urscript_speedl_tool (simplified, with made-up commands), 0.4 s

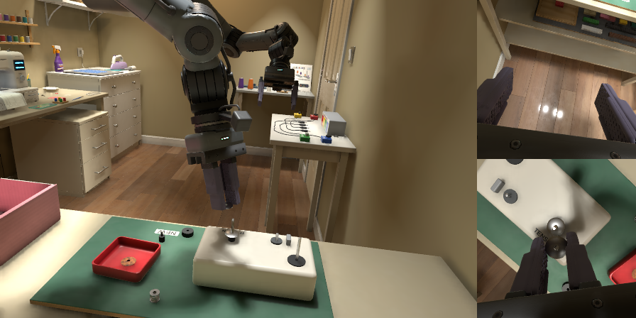R -4 255 511, 23 95 -22, -70 0 -71, 24. L 131 155 1009, -7 72 -69, -100 -3 6, 94. Base. Camera 1190, 2 33 94, 100 -7 0

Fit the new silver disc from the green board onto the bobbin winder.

right: speedl(in_tool([0.003, -0.001, 0.002, 0.00, -0.01, -0.01]), a=5)
right: rq_move(200)
left: speedl(in_tool([0.000, 0.000, 0.000, 0.00, 0.00, 0.00]), a=5)
left: rq_move(0)
set_base([0.000, 0.000, 0.000])
